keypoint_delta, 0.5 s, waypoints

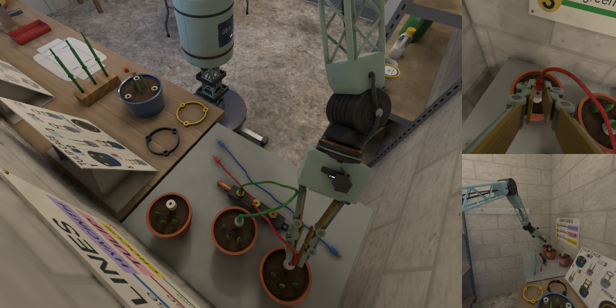R 149 559 72, -29 67 -69, -92 0 39, 13. Camera 734, -1 86 52, 100 1 0

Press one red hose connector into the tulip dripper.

R499515499489500506513500496
